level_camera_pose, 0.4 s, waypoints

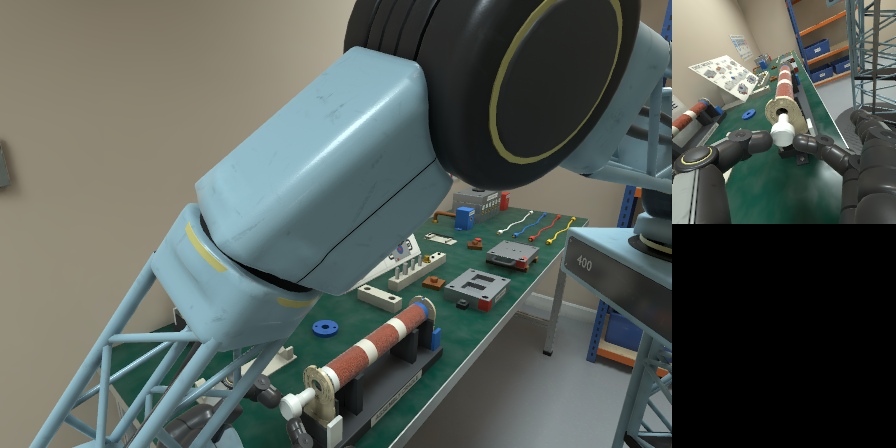R -65 382 397, 57 22 79, 67 42 -61, 23, tips 0 -26 158, 30 95 176, 0 21 160, -30 95 176. Base. Camera 482, 0 28 96, 100 0 0
R484596349557522579567542439023t500500500i500500500m500500500r500500500 B500500500

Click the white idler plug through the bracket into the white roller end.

R484596350557520579568542440009t500509496m500486493
